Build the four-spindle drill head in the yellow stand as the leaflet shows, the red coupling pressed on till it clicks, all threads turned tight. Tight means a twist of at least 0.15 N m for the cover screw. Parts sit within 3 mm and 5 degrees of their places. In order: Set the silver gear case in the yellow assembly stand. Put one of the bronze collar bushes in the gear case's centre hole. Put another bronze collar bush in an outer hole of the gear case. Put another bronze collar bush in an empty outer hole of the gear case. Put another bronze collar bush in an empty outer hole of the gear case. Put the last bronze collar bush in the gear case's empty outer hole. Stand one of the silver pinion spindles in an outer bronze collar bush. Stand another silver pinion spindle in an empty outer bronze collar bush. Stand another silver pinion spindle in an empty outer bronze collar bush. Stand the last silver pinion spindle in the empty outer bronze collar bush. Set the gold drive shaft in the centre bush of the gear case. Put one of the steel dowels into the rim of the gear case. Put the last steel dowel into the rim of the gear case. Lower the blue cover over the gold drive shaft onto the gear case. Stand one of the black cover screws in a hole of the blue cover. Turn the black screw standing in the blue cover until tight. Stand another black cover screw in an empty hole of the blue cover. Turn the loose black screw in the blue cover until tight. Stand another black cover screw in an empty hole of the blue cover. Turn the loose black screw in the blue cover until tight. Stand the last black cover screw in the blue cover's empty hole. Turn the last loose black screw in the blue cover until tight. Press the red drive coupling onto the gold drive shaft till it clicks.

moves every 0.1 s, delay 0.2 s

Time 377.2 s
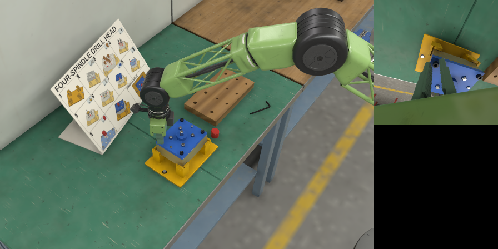C549 R478774470500600500491500600018e578656453

R500500500500461500500
R500500500500461500500
R500500500500461500500
R500500500500460500500
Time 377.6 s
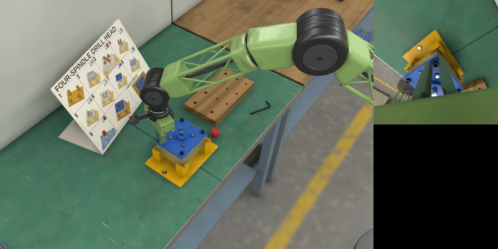C549 R478774470500600500436500577018e578656453

R500500500500460500500
R500500500500461500500
R500500500500461500500
R500500500500461500500
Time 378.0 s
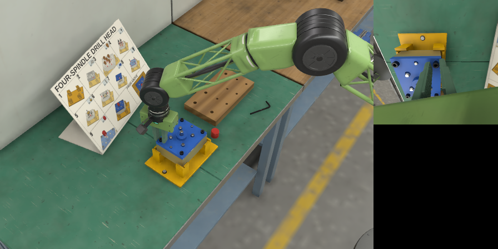C549 R478774470500600500404501526018e578656453

R500500500500461500500
R500500500500461500500
R500500500500463500482
R500500500500476500500
